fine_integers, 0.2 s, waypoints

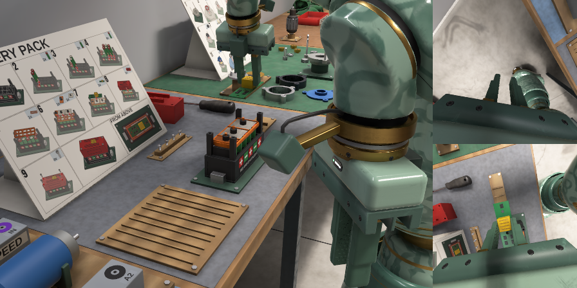R 383 -158 155, -13 -24 -96, -88 48 0, 25. L 365 485 176, 0 0 -100, 14 -99 0, 21. Base. Camera 509 838 467, -5 -90 -42, -100 6 0
38324,-15814,15494,14740,-24964,2016,2512,36484,48548,17551,31338,2166,1,2146,0,0,0

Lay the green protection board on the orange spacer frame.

40438,-9573,15328,14799,-25043,1959,1829,36442,48536,17579,31324,2164,12,2146,0,-1,4
